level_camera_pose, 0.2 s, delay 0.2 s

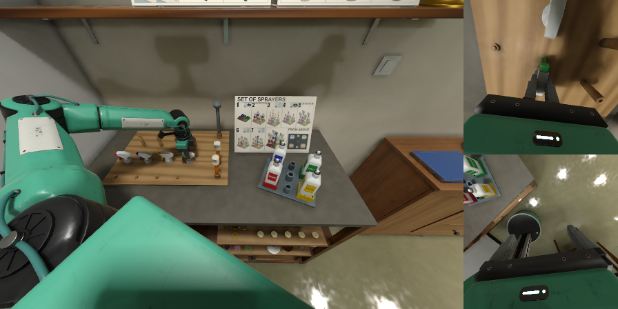R 513 194 89, 0 100 0, 87 0 -49, 110. L -221 569 547, -1 100 0, 1 0 100, 16. Base. Head 29 46. Camera 1488, 0 72 70, 100 0 0
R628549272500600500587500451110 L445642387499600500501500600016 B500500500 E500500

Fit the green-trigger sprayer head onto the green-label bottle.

L446637386499600500499500600000
